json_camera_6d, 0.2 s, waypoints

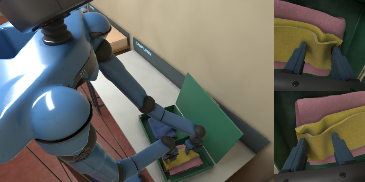R 205 417 1065, 20 65 73, 92 -38 8, 49. L 341 379 1095, 4 71 70, 94 -26 21, 49. Base. Camera 1111, -4 -71 -70
{"right": {"position": [0.205, 0.417, 1.065], "rotation": [-0.329, -0.657, 0.678, 0.923, -0.376, 0.084], "gripper": 0.049}, "left": {"position": [0.341, 0.379, 1.095], "rotation": [-0.328, -0.656, 0.680, 0.944, -0.255, 0.209], "gripper": 0.049}, "base": [0.000, 0.000, 0.000]}

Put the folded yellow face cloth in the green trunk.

{"right": {"position": [0.199, 0.419, 1.065], "rotation": [-0.327, -0.657, 0.679, 0.924, -0.374, 0.083], "gripper": 0.050}, "left": {"position": [0.346, 0.378, 1.096], "rotation": [-0.327, -0.656, 0.680, 0.944, -0.255, 0.209], "gripper": 0.050}, "base": [0.000, 0.000, 0.000]}
